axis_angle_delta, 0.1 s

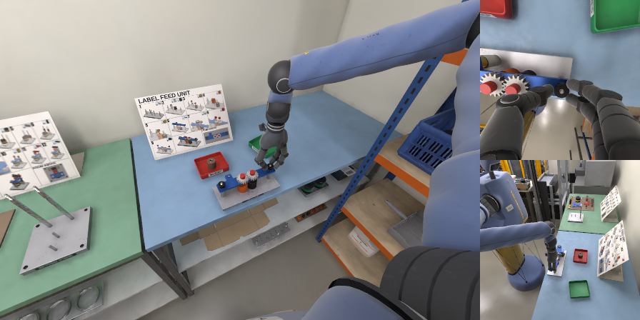R 628 -326 105, 0 0 -100, 17 -99 0, 21, tips 0 -23 177, 15 21 178, -15 22 178. Base. Camera 134 -33 674, 68 -22 -70, -32 -95 0

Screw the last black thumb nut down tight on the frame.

position: 0.1 0.0 -0.1; rotation: 0.00 0.00 -1.00 23.5; gripper: 0.5; thumb: 0.0 0.8 -0.3; index: 0.0 -0.5 -0.2; middle: 0.0 -0.4 -0.2
base: 0.0 0.0 0.0
